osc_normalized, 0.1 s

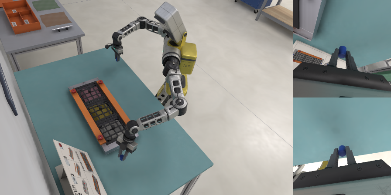R 470 -132 91, 0 0 -100, 65 -76 0, 23. L 272 744 83, 20 38 -90, -88 47 0, 23. Base. Camera 178 1372 1267, 0 -69 -73, -99 -10 9

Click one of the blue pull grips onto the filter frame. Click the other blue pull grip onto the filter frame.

[0.063, -0.050, 0.028, 0.003, 0.003, 0.084, 0.82, 0.006, -0.097, 0.009, -0.006, -0.007, -0.050, 0.82, 0.000, 0.000, 0.000]
